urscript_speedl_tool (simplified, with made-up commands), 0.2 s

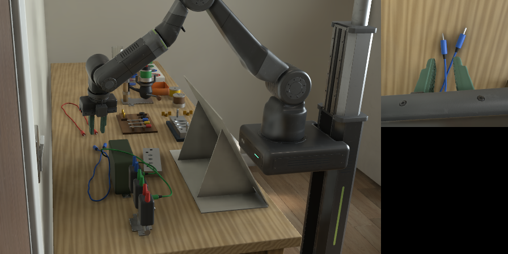R -283 611 1550, -10 97 22, 90 0 44, 26. Base. Camera 692, 1 36 93, 100 -4 0

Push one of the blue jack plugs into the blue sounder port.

speedl(in_tool([0.000, -0.005, 0.093, -0.01, 0.00, 0.04]), a=5)
rq_move(207)
set_base([0.000, 0.000, 0.00])
